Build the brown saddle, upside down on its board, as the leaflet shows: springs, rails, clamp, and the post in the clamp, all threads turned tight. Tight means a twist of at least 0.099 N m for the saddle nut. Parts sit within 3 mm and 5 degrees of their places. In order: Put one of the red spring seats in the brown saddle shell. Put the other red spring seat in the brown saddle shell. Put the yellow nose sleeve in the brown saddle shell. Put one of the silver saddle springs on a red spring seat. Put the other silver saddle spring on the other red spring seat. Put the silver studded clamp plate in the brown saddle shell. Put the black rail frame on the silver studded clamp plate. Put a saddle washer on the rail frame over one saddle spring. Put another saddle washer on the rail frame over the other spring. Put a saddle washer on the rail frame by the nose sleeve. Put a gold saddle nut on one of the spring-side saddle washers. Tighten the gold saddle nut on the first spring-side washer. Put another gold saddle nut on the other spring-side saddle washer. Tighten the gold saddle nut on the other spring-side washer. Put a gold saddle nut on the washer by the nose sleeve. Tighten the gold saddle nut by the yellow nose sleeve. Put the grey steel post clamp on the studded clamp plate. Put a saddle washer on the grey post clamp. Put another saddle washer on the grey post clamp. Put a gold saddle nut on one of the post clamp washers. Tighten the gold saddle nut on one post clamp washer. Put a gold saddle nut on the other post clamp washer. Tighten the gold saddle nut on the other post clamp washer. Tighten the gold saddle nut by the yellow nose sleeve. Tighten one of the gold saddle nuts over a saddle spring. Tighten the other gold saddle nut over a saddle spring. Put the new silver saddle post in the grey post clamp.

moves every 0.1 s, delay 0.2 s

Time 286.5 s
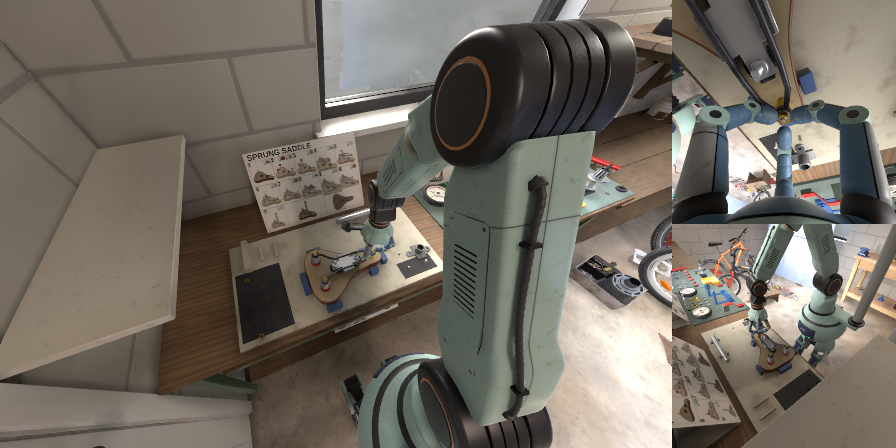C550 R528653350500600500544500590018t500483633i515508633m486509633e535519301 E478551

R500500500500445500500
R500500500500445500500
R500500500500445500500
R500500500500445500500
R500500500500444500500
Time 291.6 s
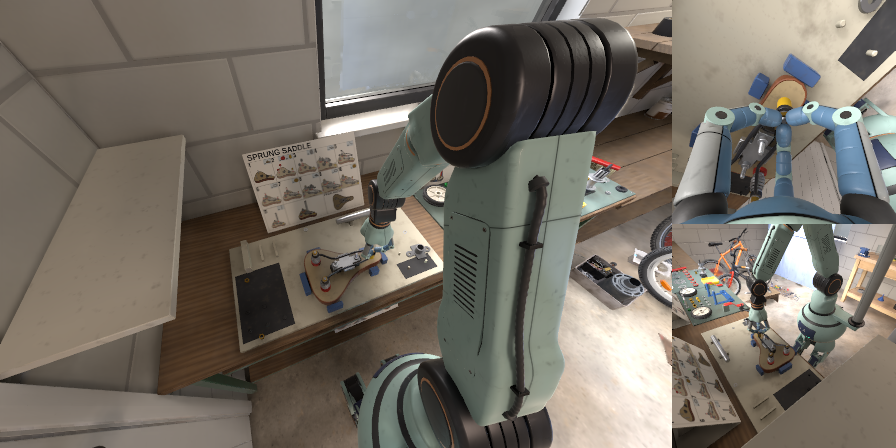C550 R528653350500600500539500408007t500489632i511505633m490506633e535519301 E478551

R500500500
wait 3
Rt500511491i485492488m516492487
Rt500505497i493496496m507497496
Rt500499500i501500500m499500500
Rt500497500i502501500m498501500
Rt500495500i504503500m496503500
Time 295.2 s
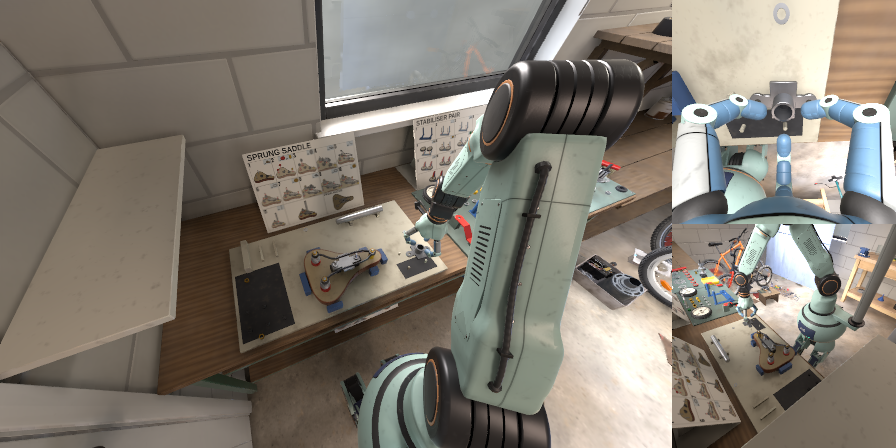C550 R573662360500600500598500479042t500471633i526514633m475514633e556528314 E478551

R500513500
R500507499
hold
hold
Rt500507500i495498500m505497500
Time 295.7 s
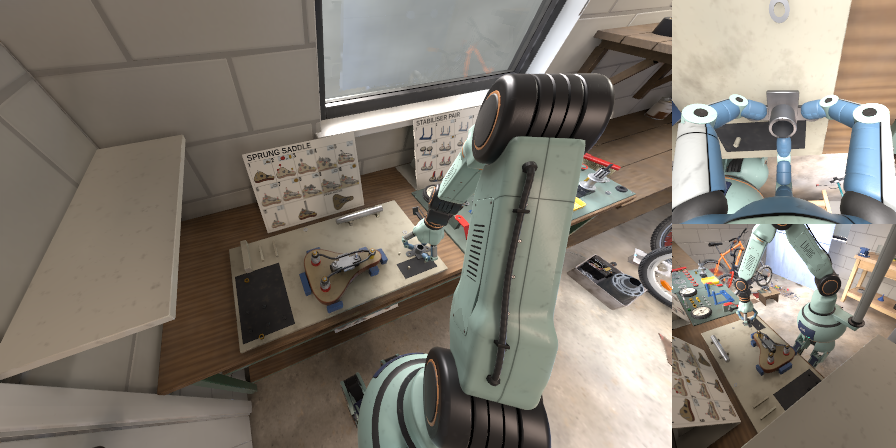C550 R573669360500600500598500478042t500471633i526514633m475514633e557533318 E478551

hold
Ri495498500m505497500
Rt500503500i495497500m505497500
Rt500499500i495497500m505497500
Rt500497500i495497500m505497500
Ri495497499m501500499
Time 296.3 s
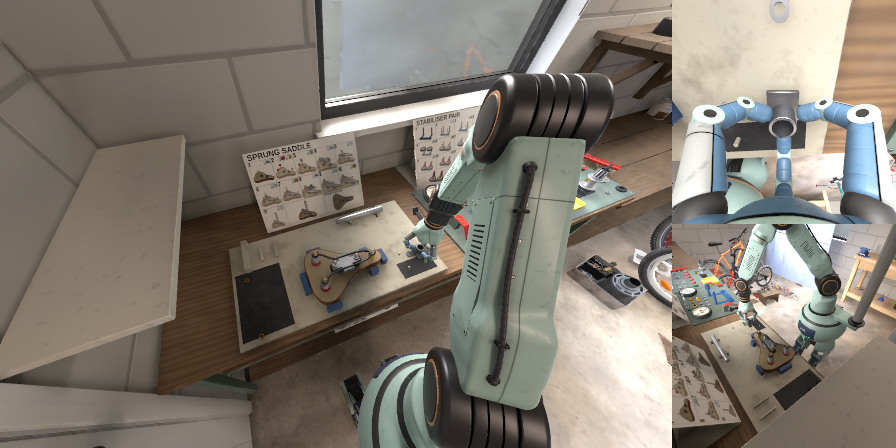C550 R573669360500600500598500478030t500477633i520512633m480511633e557533318 E478551

Rt500502499i497498498m503498498
Rt500506497i493496495m507496495
R500501500t500509496i490495493m511494493
Rt500505497i493496495m509495495
hold
Rm508496496
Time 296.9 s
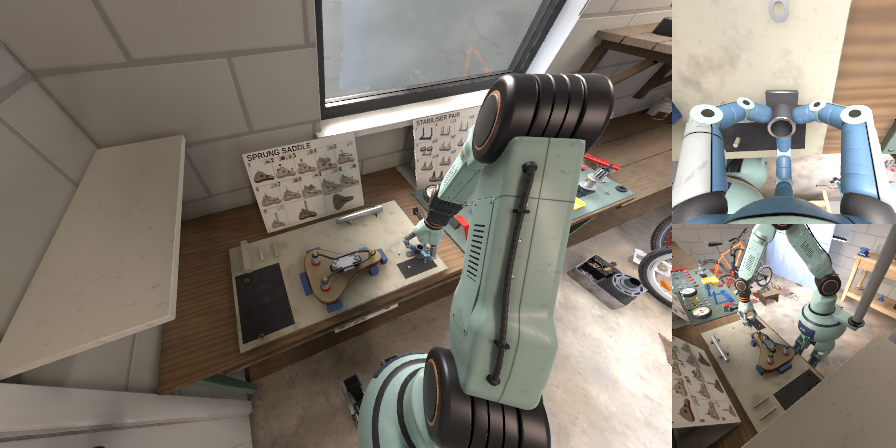C550 R573669360500600500598500478024t500478632i516509632m483510632e557533318 E478551

Ri493497496
Rt500505498
R500498500
R499491500
R498481500
R492469498
R484461495m508495494
R472463492500499500500t500506497i492496495m509494494
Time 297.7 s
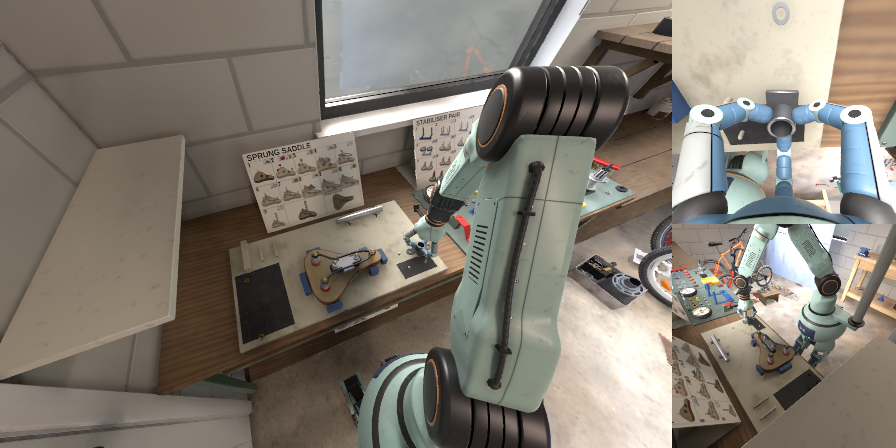C550 R573663360500600500597500478024t500478632i516509632m483510633e556530315 E478551

R461471489499498500500t500507497i491495494m511494493
R454481487t500507496i490495494
R452489486500499500500
R451492486500498501500
R450492486
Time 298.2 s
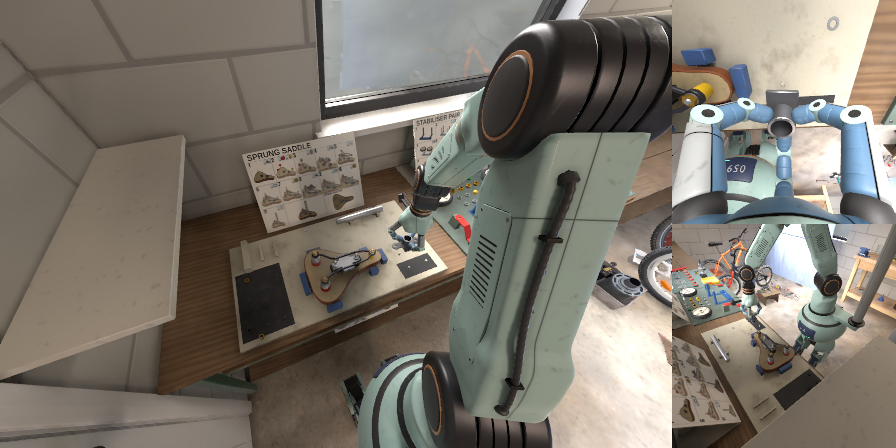C550 R554648355501600500598499480023t500478632i516509632m483510632e546519302 E478551

R451492486499499501500
R450492485500498500500
R451492486
R452492486499499501500
R455493487499499501500
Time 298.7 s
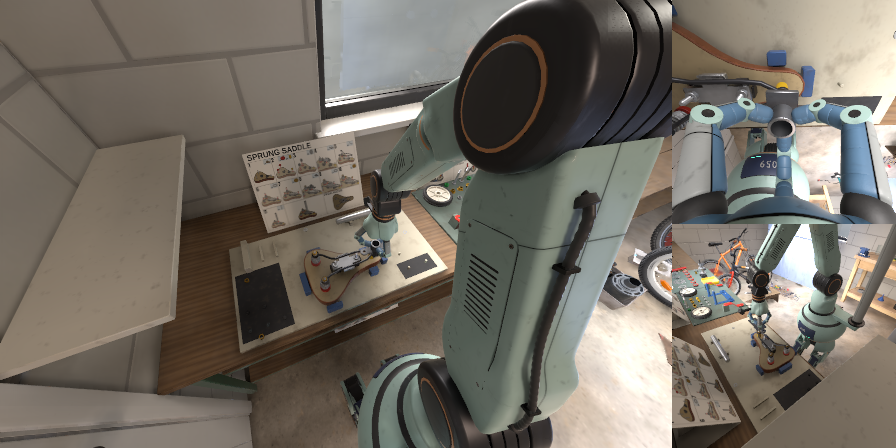C550 R527644347501600501599499483023t500478632i516509632m483510632e537515293 E478551

R463495490500499501500
R476502493
R488507496
R496506499
R499502500
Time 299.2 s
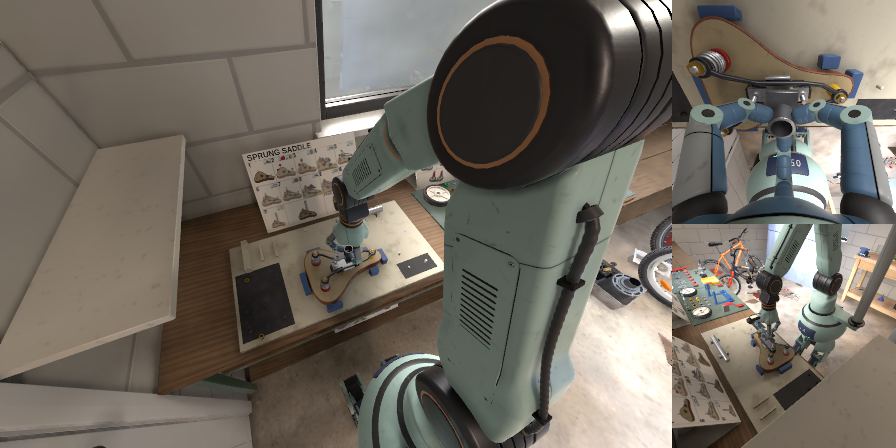C550 R508643341501600500599499484023t500478632i516509632m483510632e530514290 E478551

hold
hold
R500503502500497501500
R500505503500495501500
R500503502
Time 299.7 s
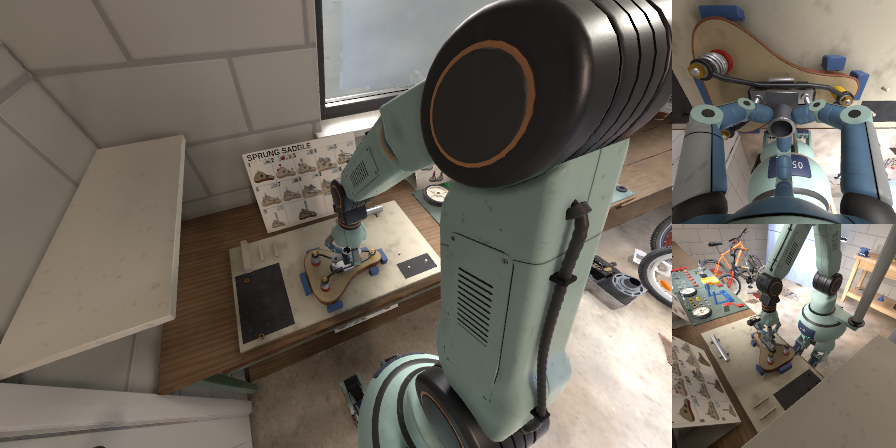C550 R507644341500600500599500484023t500478632i516509632m483510632e530515291 E478551

hold
hold
R500500500
R500502500
R500504500
R500505500
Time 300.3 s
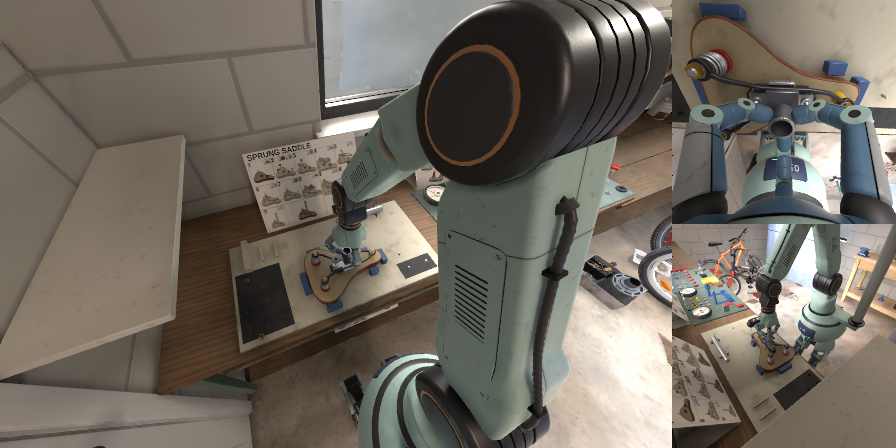C550 R507645342500600500599501489023t500478632i516509632m483510632e529516292 E478551

R500505500
R500499500
hold
hold
hold
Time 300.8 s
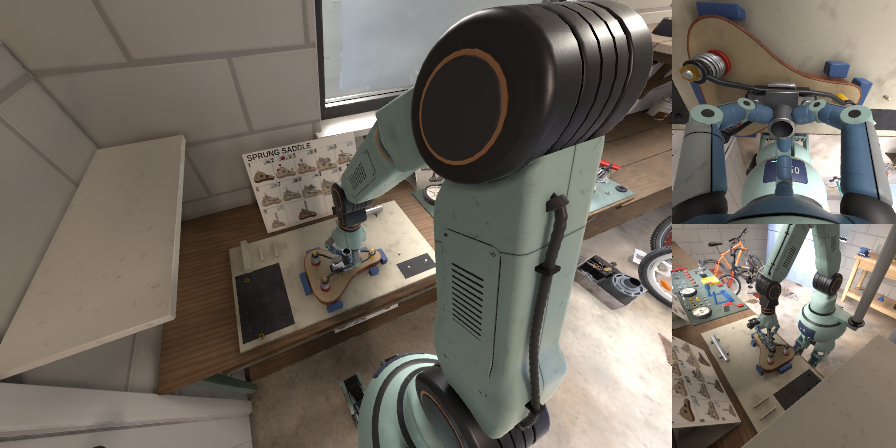C550 R507647342499600500599501489023t500478632i516509632m484510632e529516293 E478551

hold
hold
R500497500500500499500
R500495500
hold
hold
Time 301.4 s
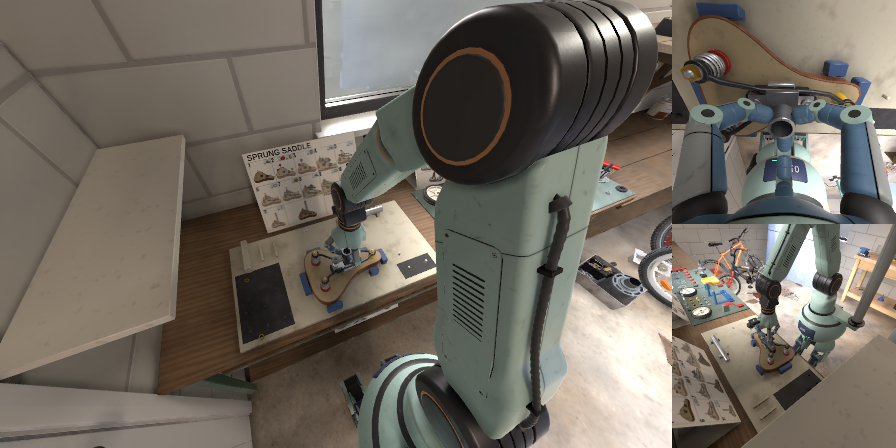C550 R507646342500600500599500488023t500478632i516509632m484510632e529516293 E478551

hold
R500501499
R500503499
R501504499i490496494m511494492
R501505499499500500500
R500505498
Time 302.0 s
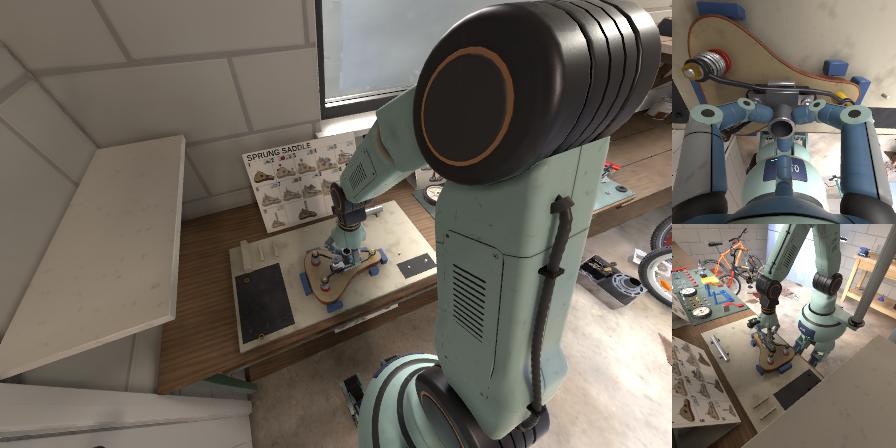C550 R507646342500600500599500489023t500478632i516509632m483510632e529516293 E478551

R500499500500500500500
hold
hold
hold
R500499500
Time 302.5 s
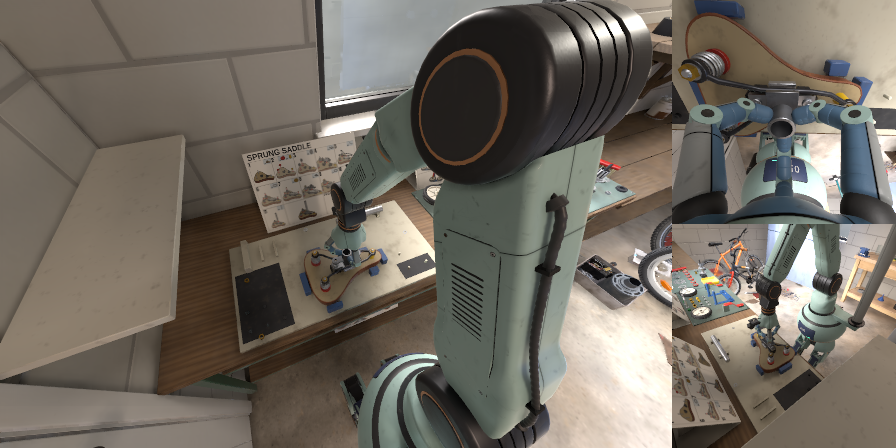C550 R507647342500600500599500489023t500478631i515509632m483510632e529516293 E478551

hold
R500498500
R500495499
R501494499
hold
R500499500
hold
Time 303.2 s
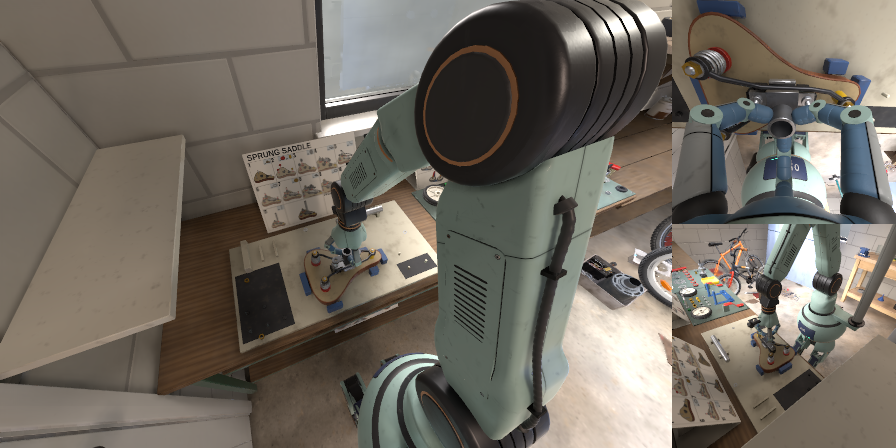C550 R507645341500600500599500489023t500478631i515509632m483510632e529516292 E478551

hold
R500500500
R500502501
R500504502
R499505502
R499505501
R500499500
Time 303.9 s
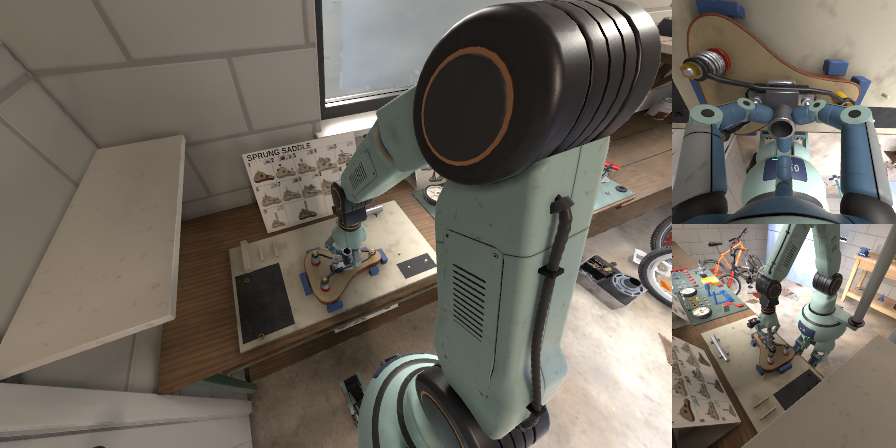C550 R507646342500600500599500489023t500478631i515509632m483510632e529516293 E478551

hold
R500500501
hold
hold
hold
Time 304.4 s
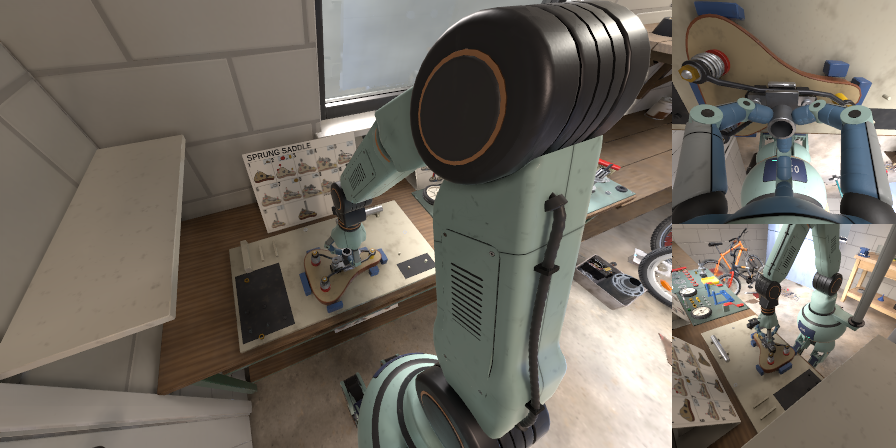C550 R507647342500600500599500489023t500478631i515509632m483510632e528516293 E478551

hold
R500497501
R500495501501501501500
R500495501
R500498500
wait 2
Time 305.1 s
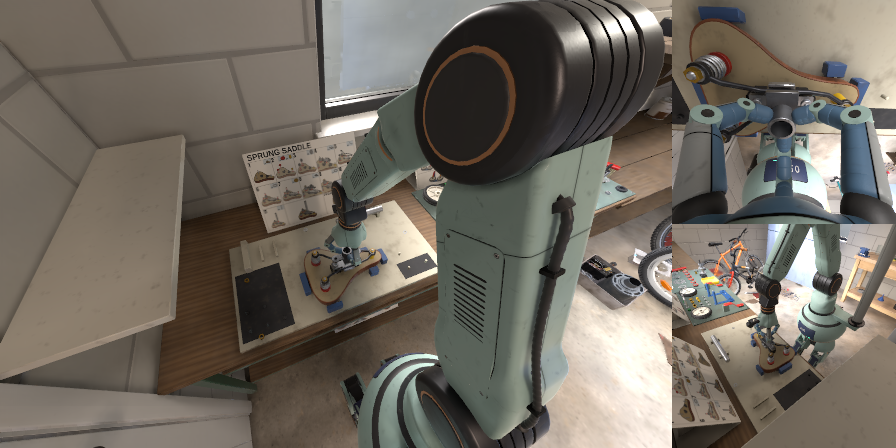C550 R507646342500600501599501488023t500478631i515509632m483510632e529516292 E478551

hold
R500501500
R501504500
R501505499
R501505499
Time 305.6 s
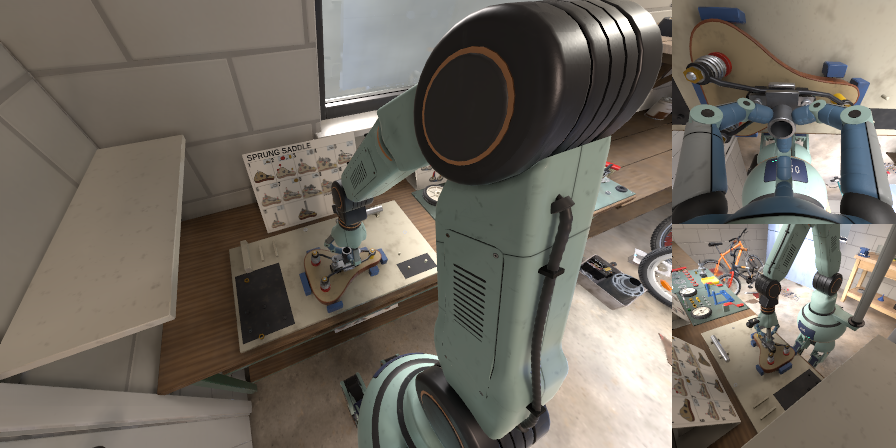C550 R507646343499600501599501488023t500478631i515509632m483510632e529516293 E478551

R500499500
hold
hold
hold
hold
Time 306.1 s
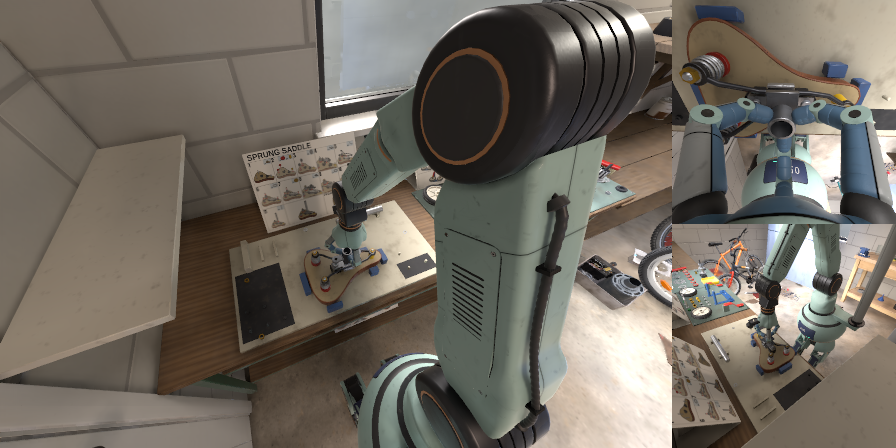C550 R507647342499600500599501488023t500478631i515509632m483510632e529516293 E478551

hold
R501497499500500499500
R501495499499499499500
R501496499i491496495
hold
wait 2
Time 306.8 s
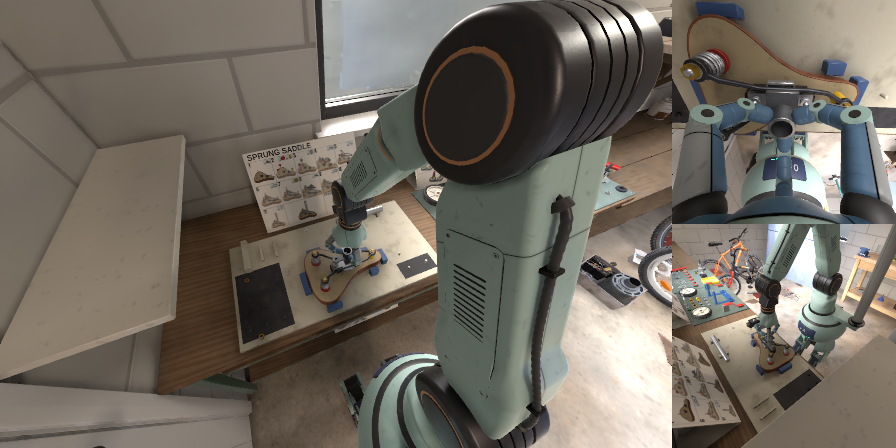C550 R508646342500600500599500489023t500478631i515509632m483510632e529516293 E478551

R499500500
R499503499
R499505499
R499505499
R499505499
R500499500
